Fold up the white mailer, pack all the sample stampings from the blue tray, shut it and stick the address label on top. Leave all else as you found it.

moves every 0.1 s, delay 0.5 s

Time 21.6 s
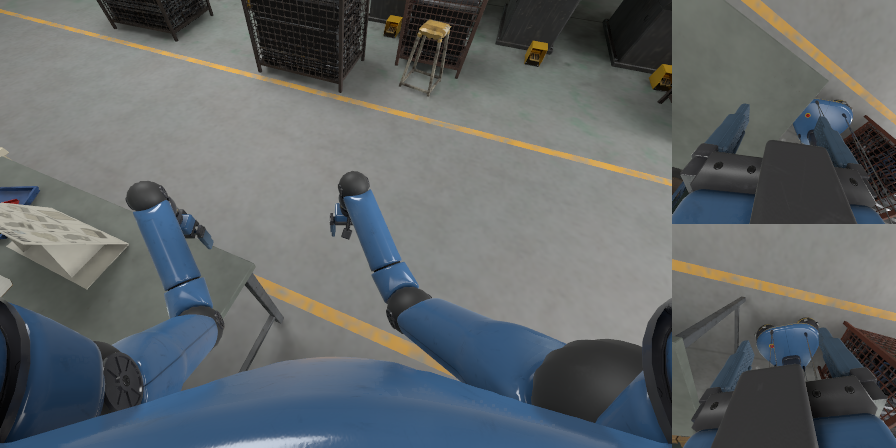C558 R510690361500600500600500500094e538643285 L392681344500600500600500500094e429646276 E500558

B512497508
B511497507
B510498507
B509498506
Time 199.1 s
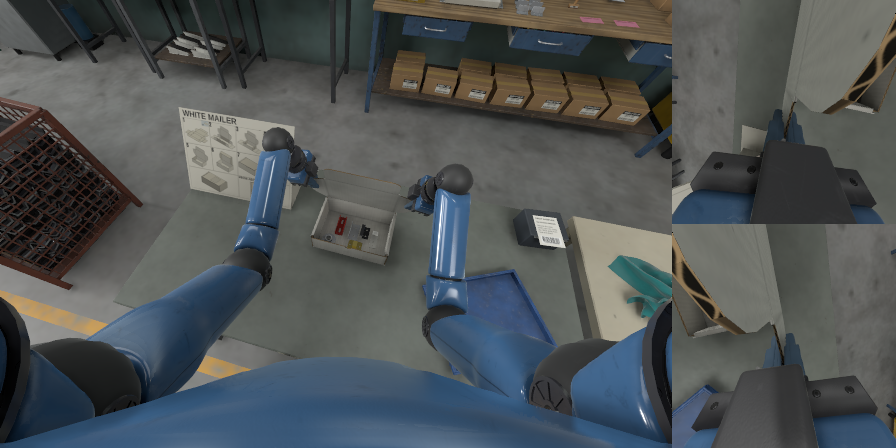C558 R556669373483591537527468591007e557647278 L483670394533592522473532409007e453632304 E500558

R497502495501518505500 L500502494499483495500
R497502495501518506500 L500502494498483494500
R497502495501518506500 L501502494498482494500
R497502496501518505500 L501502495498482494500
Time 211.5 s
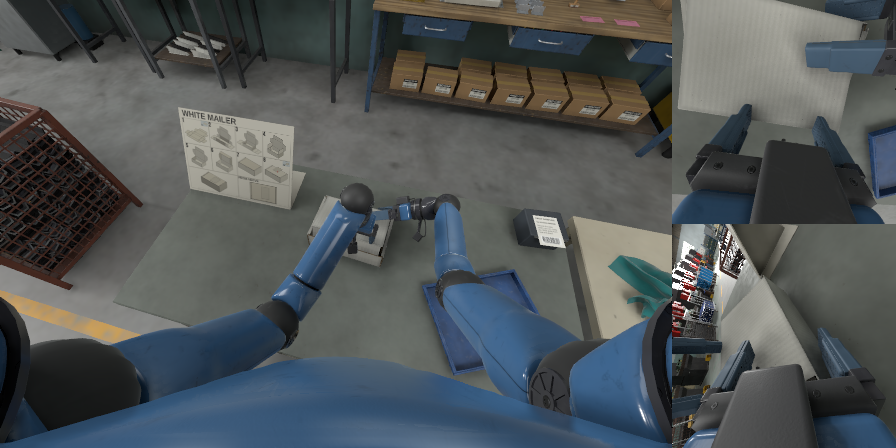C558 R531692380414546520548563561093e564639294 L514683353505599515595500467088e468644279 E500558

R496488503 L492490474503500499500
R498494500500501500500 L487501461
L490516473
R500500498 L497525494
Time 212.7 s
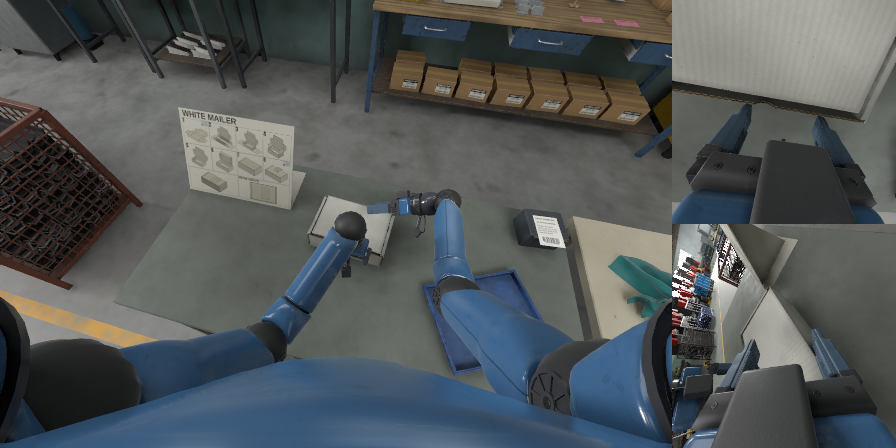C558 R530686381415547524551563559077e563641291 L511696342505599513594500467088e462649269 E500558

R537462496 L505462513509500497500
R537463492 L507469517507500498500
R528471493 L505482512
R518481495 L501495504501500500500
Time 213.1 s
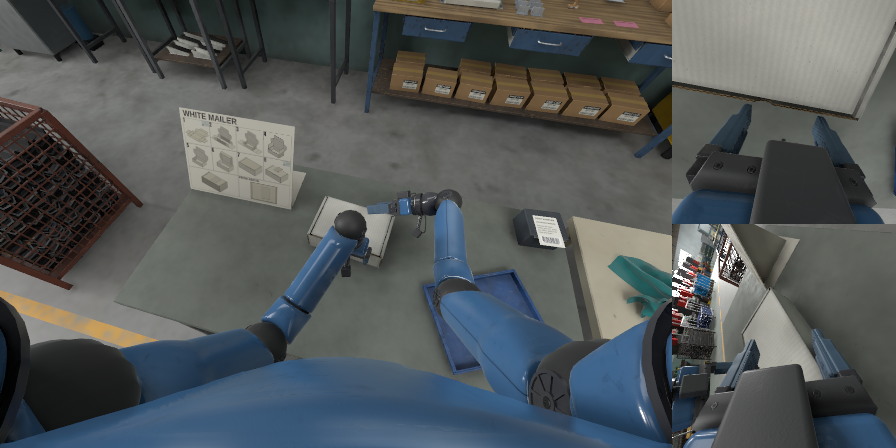C558 R531684382415547524551563559077e563641291 L511693342505599514594500467088e463649270 E500558

R508491498
hold
hold
R500499500
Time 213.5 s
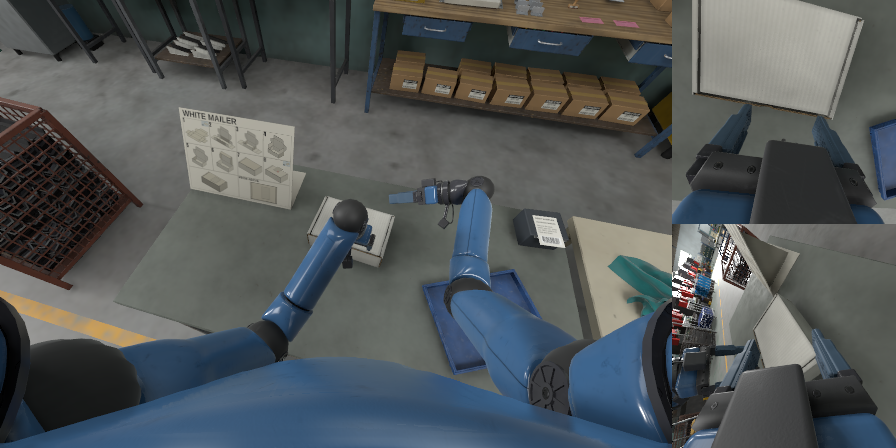C558 R545670380415547524551563559077e569640291 L512679347509596525594500467088e463648270 E500558

hold
hold
R516502495498508502495 L478500492
R533505491495516504490 L456500485
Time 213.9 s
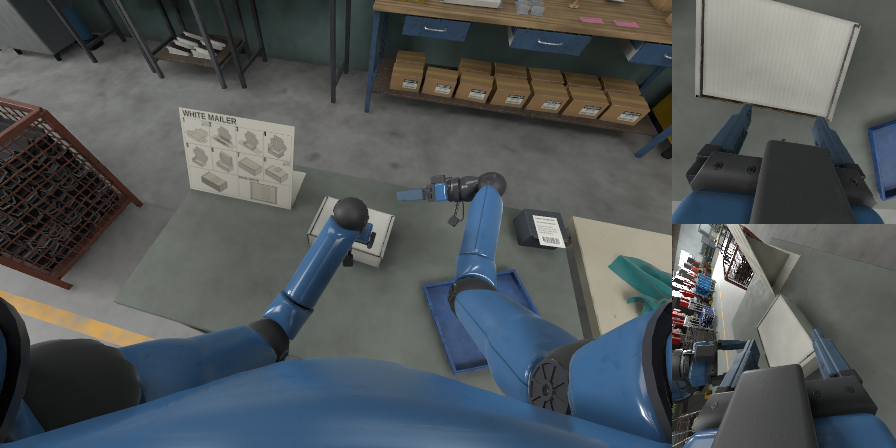C558 R550665379415547524551563559077e571640291 L513678348509596526595500467088e464648271 E500558

R543506487494520506500 L448499481
R548506486494522507485 L448499480
R551507485493523507500 L448500481
R552508486493523507490 L448500482
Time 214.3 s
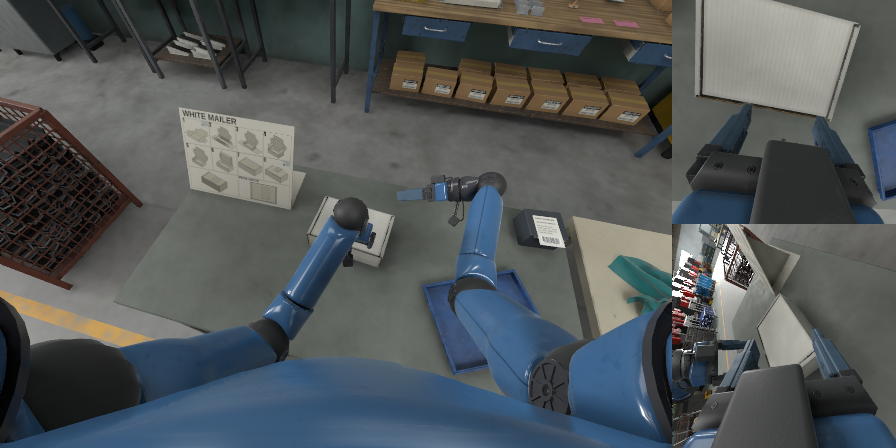C558 R551665379415547525552563558077e571640291 L512678347509596526594500467088e463648271 E500558

R553509487493523507500 L448500483
R553509486492524507495 L450500483
R553508485492524507500 L461500486
R554508485492524507494 L474500490
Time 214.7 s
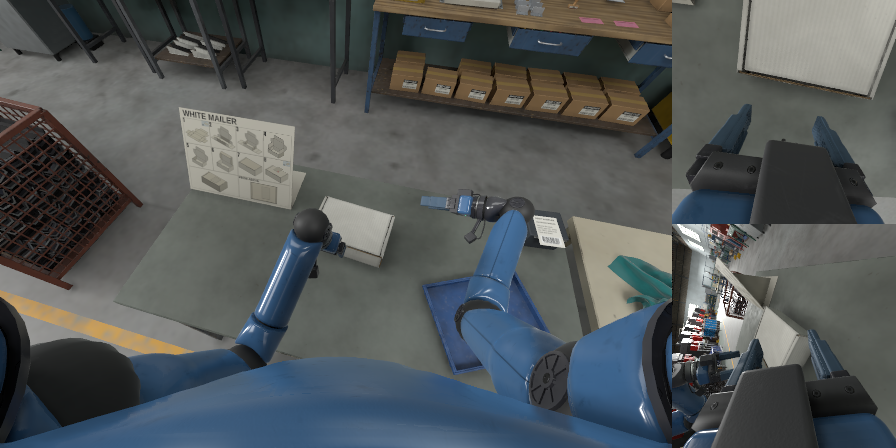C558 R568667374421543544559572537066e574644280 L492678340509596526594500467088e453652260 E500558

R555509485493524506500 L487500496
R554510485493524506496
R554510485492524507500
R555509484492524507500 L500500500
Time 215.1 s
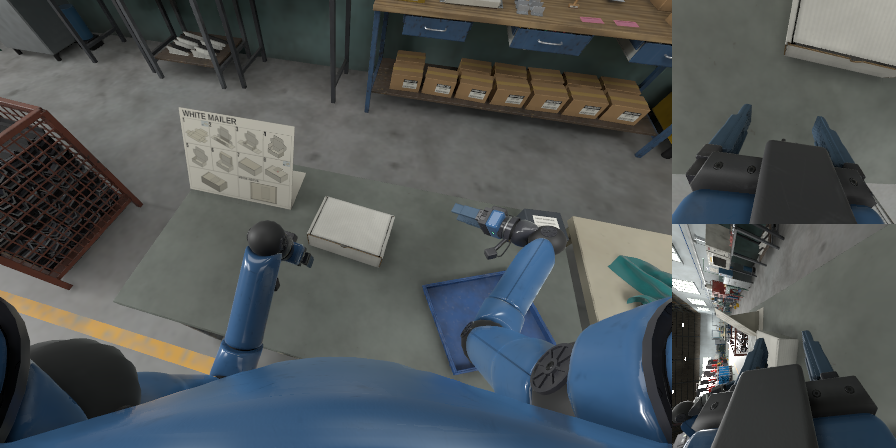C558 R594671367438541567558582503051e576647270 L468678332509596526594500467088e446653246 E500558

R555509483492524506500
R554509483493524506500
R554509482493524507500
R554510482492523507500
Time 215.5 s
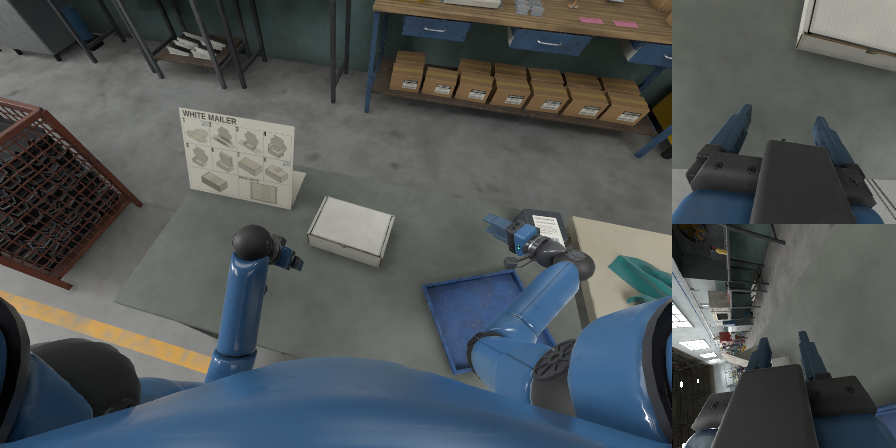C558 R615675361458544580547585478041e577648265 L463678330509596526594500467088e445653243 E500558

R550509484493521506500
R544508486494520505500
R536506488494516504500
R527504491496512503500
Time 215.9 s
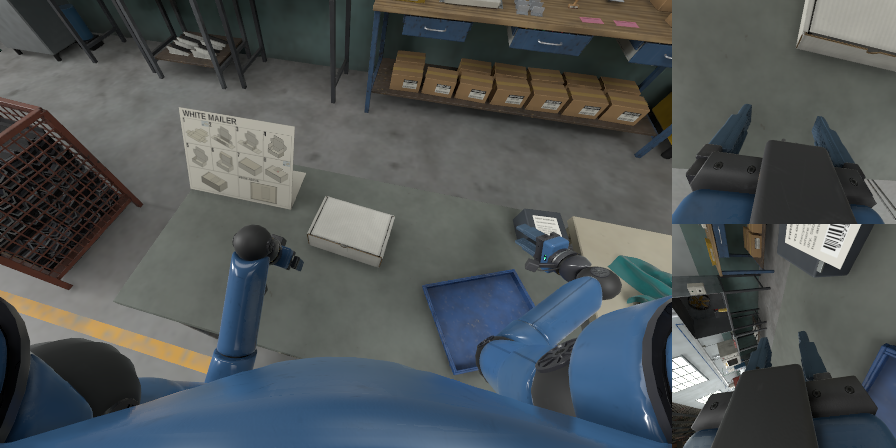C558 R643679353487551585521585452041e581648263 L463678330509596526594500467088e445653243 E500558

R515502495498507501500
hold
hold
hold
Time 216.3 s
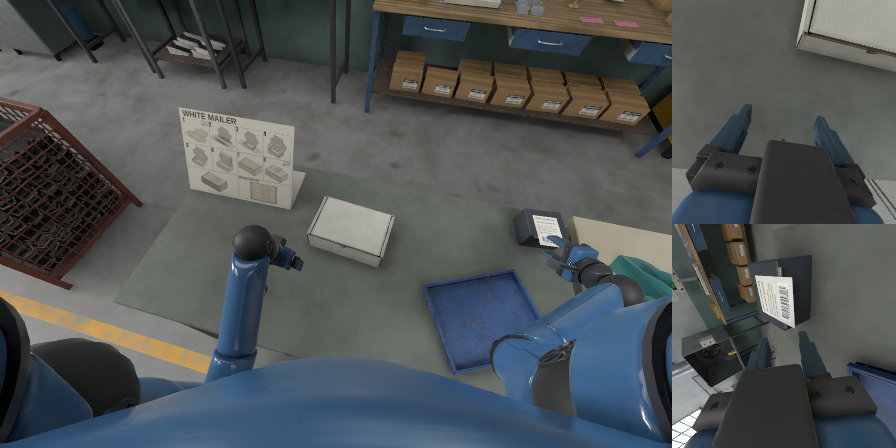C558 R663683346507559581497581441041e587645263 L463678330509596526594500467088e445653242 E500558

hold
R505507509
R509514518500499500500
R508513517
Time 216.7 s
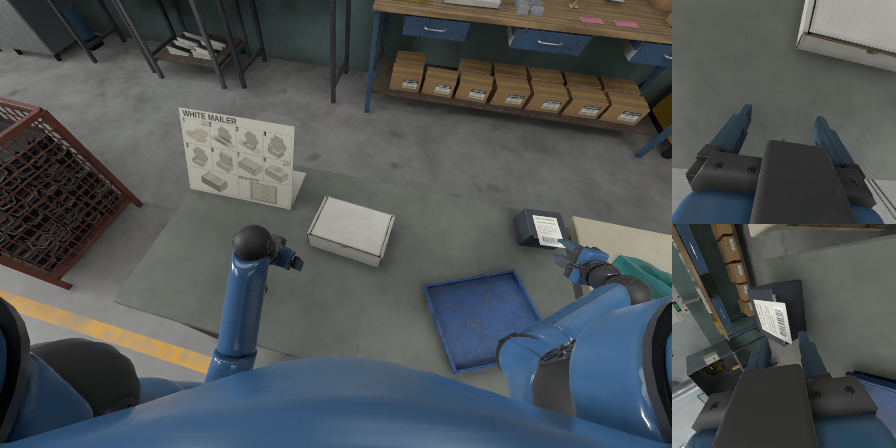C558 R669684344513561578490579440041e590644264 L463678330509596526594500467088e445653243 E500558

R504510513
R501508510
R500506508500500500460
R501503505
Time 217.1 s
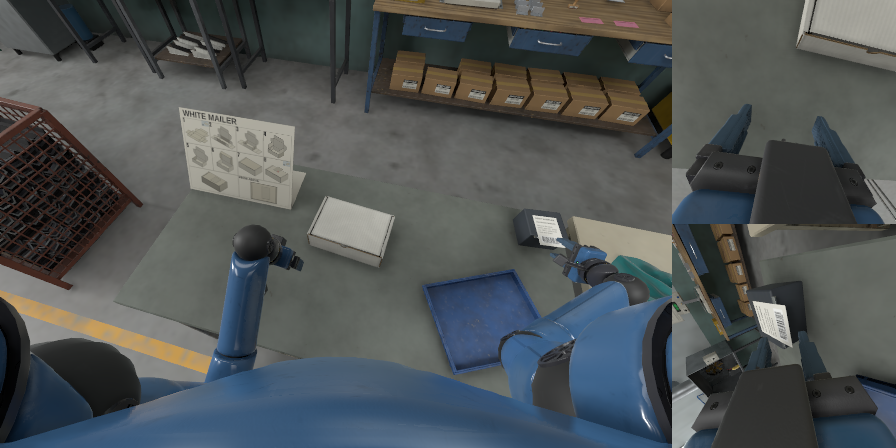C558 R671686347513561578490579440041e591643265 L463678330509596526594500467088e445653243 E500558

R501502503
hold
hold
hold
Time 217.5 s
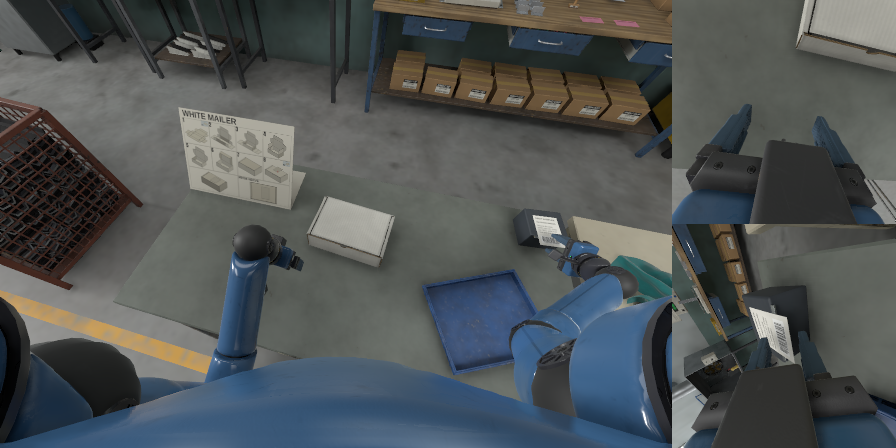C558 R672691352512561578491579439041e596640269 L463678330509596526594500467088e445653242 E500558

hold
hold
hold
R499507501498500501500
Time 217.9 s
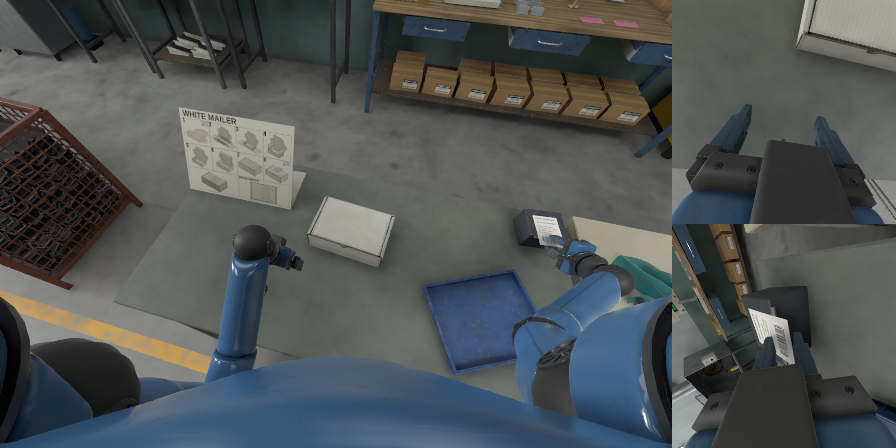C558 R672692354512561578491579439021e597639270 L463678330509596526594500467088e445653242 E500558

hold
hold
R498499496
R498488491
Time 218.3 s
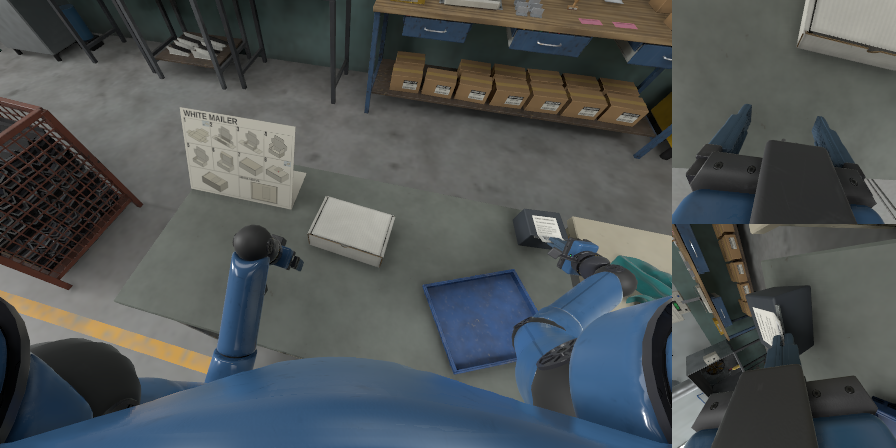C558 R673690354512560579491580441004e598639271 L463678330509596526594500467088e446653243 E500558

R497477487
R499463489
R498458489
R498455493
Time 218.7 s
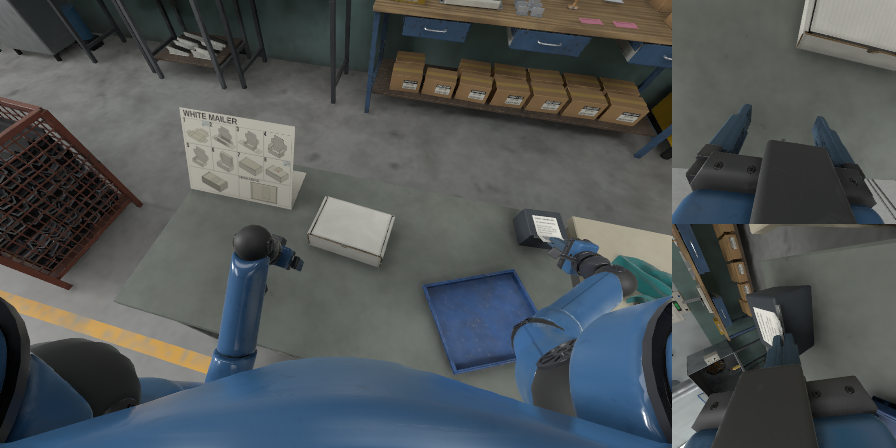C558 R673689354513560579491580441003e597639270 L463678330509596526594500467088e446653243 E500558

R499455497
R501458500
R501473501
hold
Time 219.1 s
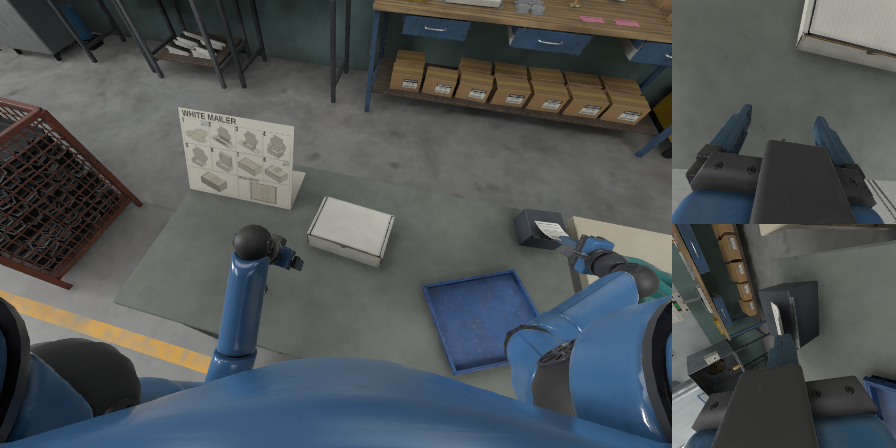C558 R672678349512561578490579439000e593641267 L463678330509596526594500467088e445653242 E500558

hold
hold
R477500502501501500500
R454501505
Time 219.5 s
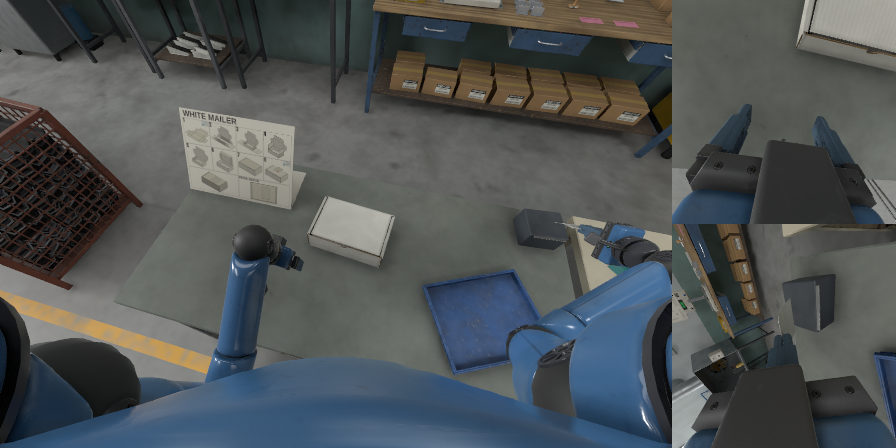C558 R672659348512562578490579439000e594641267 L463678330509596526594500467088e445653242 E500558

R445502506501502499500
R444500506501502499500
R445501506501502500500
R447502506
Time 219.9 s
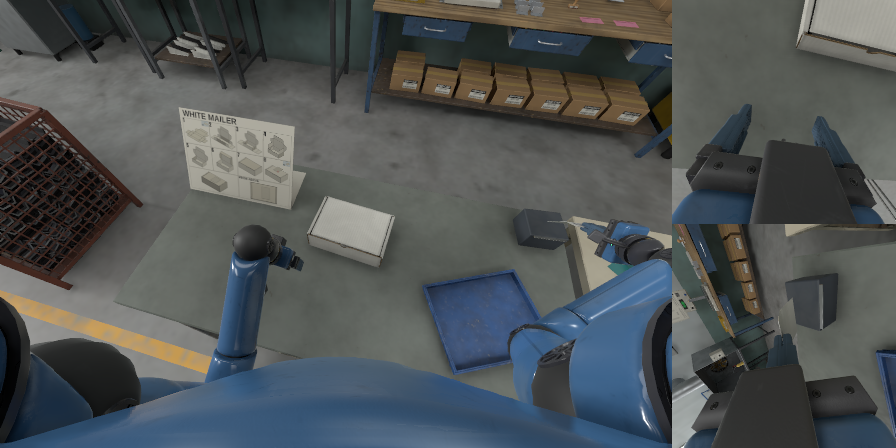C558 R671658348512561578490579439000e595641267 L463678330509596526594500467088e445653243 E500558

R447503505501501500500
R447502505501502500500
R447501506501502500500
R446501506501501500500
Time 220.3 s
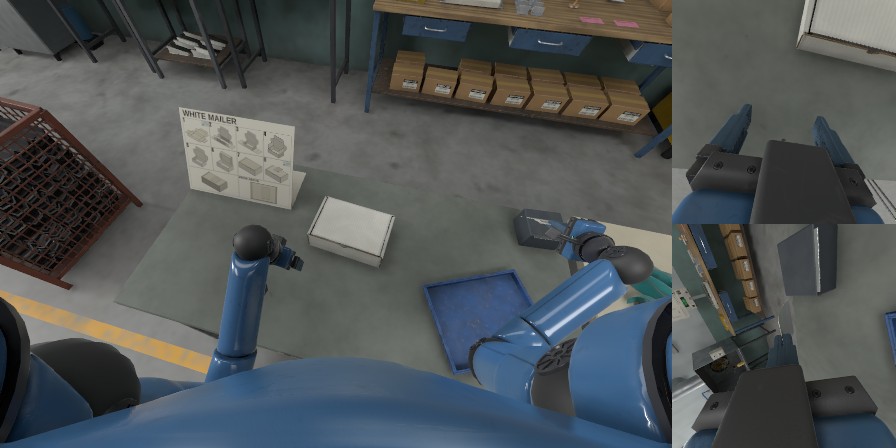C558 R647659350515560578489580441000e578649262 L463678330509596526595500467088e445653242 E500558

R446501505501501500500
R447502505501502500500
R447502506
R447501506501501500500
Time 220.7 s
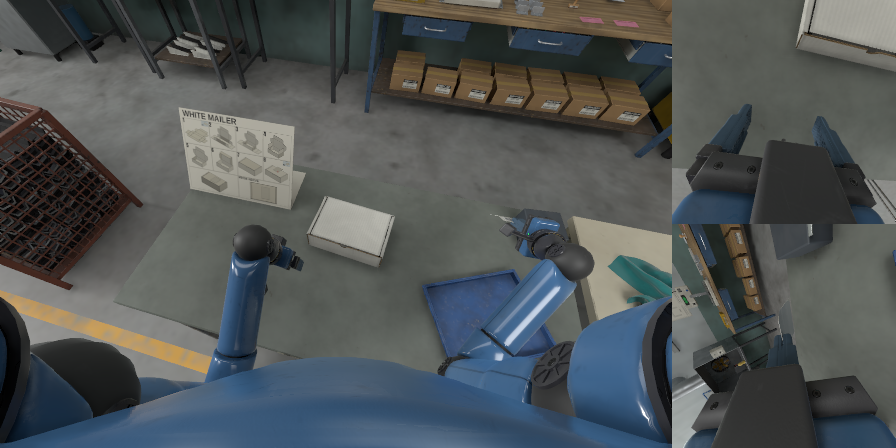C558 R623660353518560578487580442000e562653254 L463678330509596526595500467088e445653243 E500558

R447501506502502500500
R447502505
R447502505501501500500
R447501506501502500500
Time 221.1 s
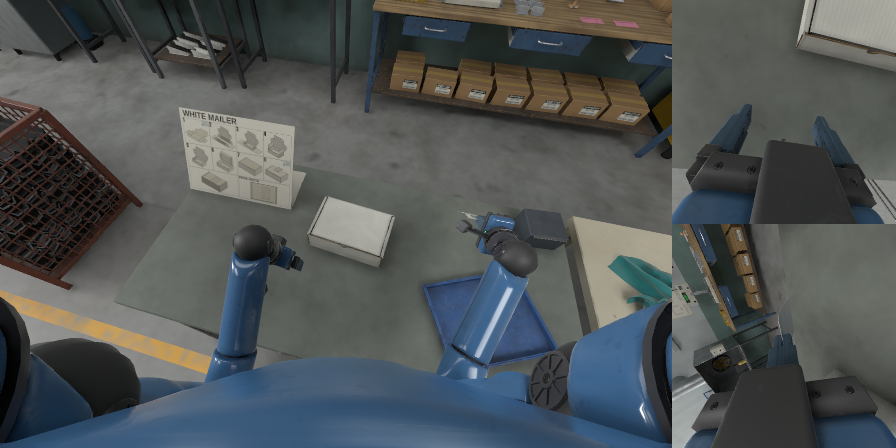C558 R599661355520559578486581443000e552653244 L463678330509596526595500467088e445653243 E500558

R446502506
R446502506501501501500
R447502506501502501500
R447502506501502500500
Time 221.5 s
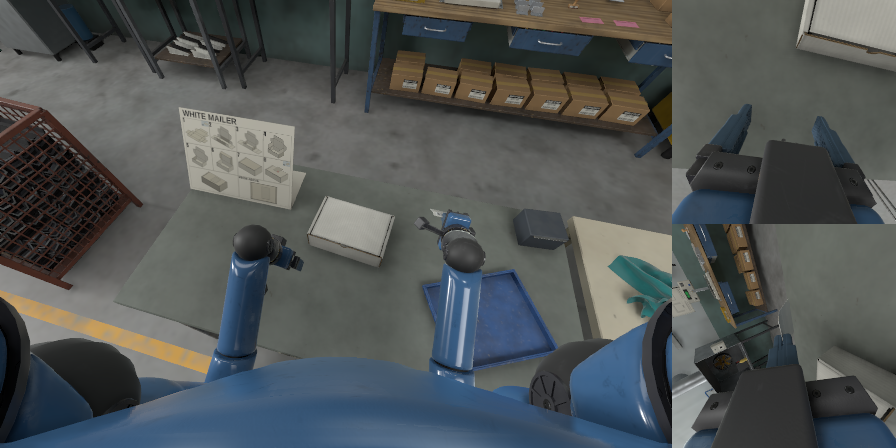C558 R576661357523557579485582445000e552653236 L463678330509596526594500467088e445653243 E500558

R447501506
R448501505500501500500
R454501505500501500500
R462501504501501500500
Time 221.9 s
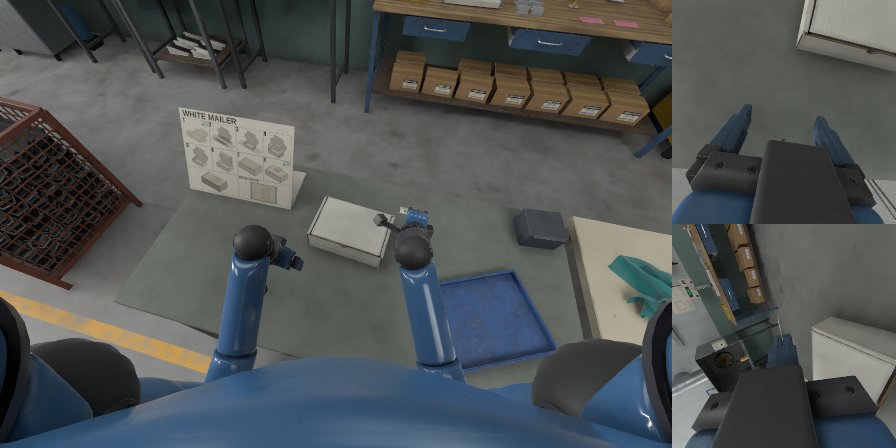C558 R552662360525556579483583447000e555653238 L463678330509596526595500467088e445653243 E500558

R469501503
R475501502500501501500
R485500501
hold
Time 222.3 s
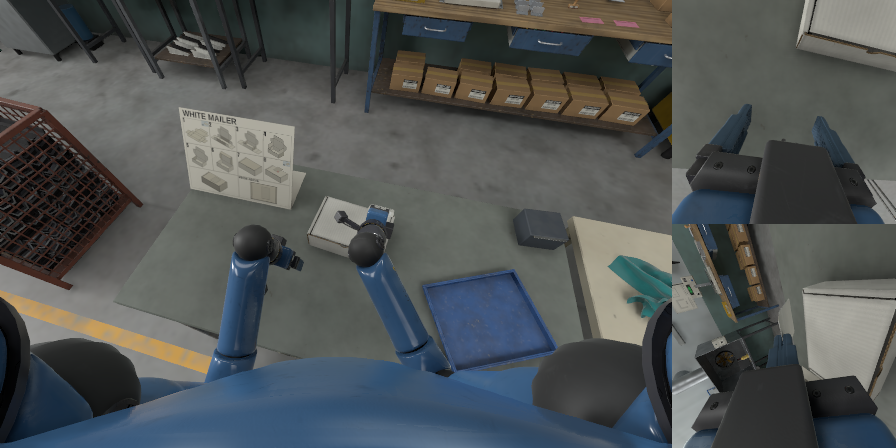C558 R529663362528555579482584448000e552653248 L463678330509596526595500467088e445653242 E500558

hold
hold
hold
R501515503500499500500
